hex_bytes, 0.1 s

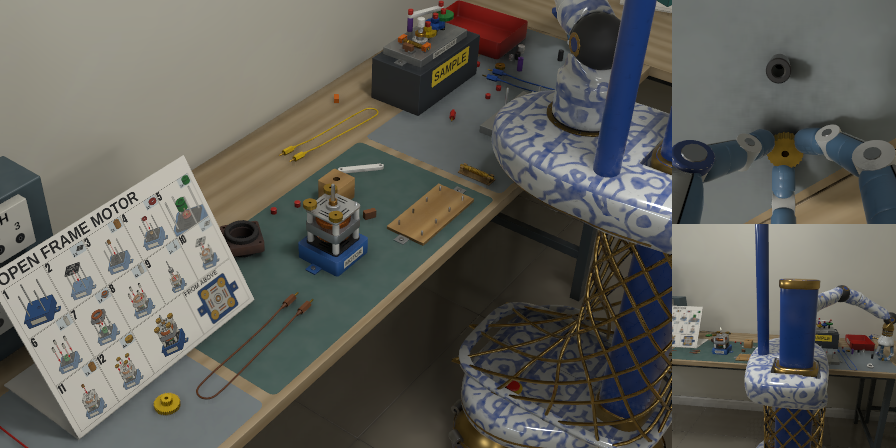R 639 1234 2328, -1 100 0, 27 0 96, 19, tips 0 -17 146, 16 9 146, -16 9 146. Base. Camera 1257, 0 61 79, 100 0 0

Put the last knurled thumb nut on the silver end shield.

84B7A875780080179DF8C800800800800800800800800800800800800
